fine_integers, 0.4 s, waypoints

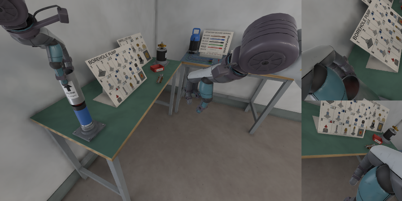R 617 -125 211, -1 1 -100, 90 43 0, 16, tips 21 33 153, 23 84 155, 9 54 93. L 644 342 295, 0 1 -100, -91 -42 -1, 50, tips 21 -21 153, 34 -92 154, 9 -91 155. Base. Camera 252 7 494, 80 6 -60, 7 -100 0
61707,-12515,21091,-16782,-26447,-20,1561,2098,3294,15303,2304,8360,15461,887,5429,9314,64410,34164,29454,-26382,16882,35,5023,2135,-2077,15326,3387,-9196,15449,897,-9083,15489,0,0,0

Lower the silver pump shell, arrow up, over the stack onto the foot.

61632,-12522,21127,-16782,-26448,-25,1508,2112,3283,15306,2304,8309,15456,885,5435,9332,64235,33979,28775,-26381,16887,31,3502,2238,-3848,15030,3273,-8246,15277,874,-8101,15161,-50,-43,8
